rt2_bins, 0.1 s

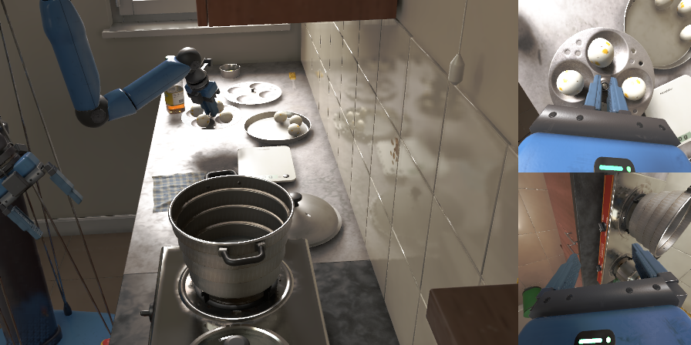R 514 -182 279, 54 29 -79, 42 72 55, 94. L 195 629 115, -4 42 -91, 100 10 0, 16. Base. Camera 1431 -714 928, -53 68 -50, 80 60 -3

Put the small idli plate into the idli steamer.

0 128 128 128 128 128 128 0 143 117 133 128 128 123 254 128 128 128
